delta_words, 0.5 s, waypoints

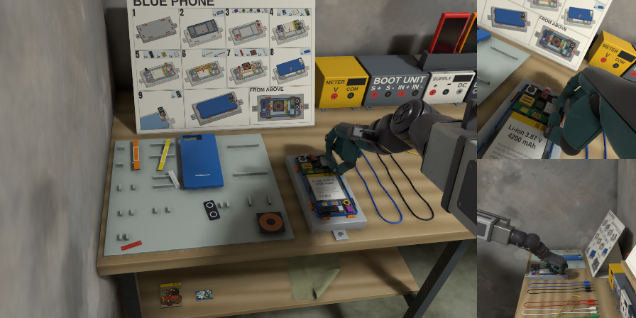R 219 558 648, -32 95 -1, -13 -3 99, 0, tips 18 35 104, 19 60 104, 7 33 77, -8 30 70, -17 31 62. Base. Camera 588, 4 65 76, 100 -6 0

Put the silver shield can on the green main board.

R down 4 tipaway 0t500501498i500497498m500500500r500500499l501500501 B500500500
